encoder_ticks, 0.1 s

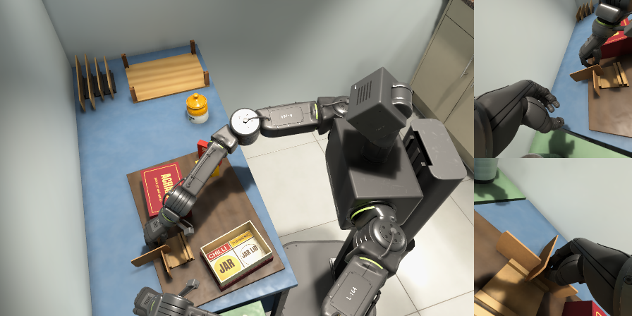R joints 90 -1 -109 55 74 -45 46, 655 83 74, 0 0 -100, 93 38 0, 0, tips 13 33 105, 20 45 105, 5 45 105, -8 33 53, -18 33 48. L joints 105 55 -107 77 111 -52 -12, 622 299 187, -4 -8 -100, -87 50 0, 17, tips 13 -24 105, 20 -54 105, 5 -54 105, -8 -33 55, -18 -33 50. Torso joints 710. Base. Camera 430 589 1163, -2 -61 -79, -100 3 0
3075,2040,813,2672,2890,1531,2572,0,13,33,105,20,45,105,5,45,105,-8,33,53,-18,33,48,3241,2674,832,2926,3315,1462,1913,17,13,-24,105,20,-54,105,5,-54,105,-8,-33,55,-18,-33,50,710,0,0,2048

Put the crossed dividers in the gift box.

3092,2045,823,2683,2900,1514,2567,0,14,42,102,19,40,104,5,40,103,-8,33,51,-17,33,46,3241,2674,832,2926,3315,1462,1913,18,13,-24,105,20,-55,105,5,-54,105,-8,-33,55,-17,-33,50,710,0,0,2048
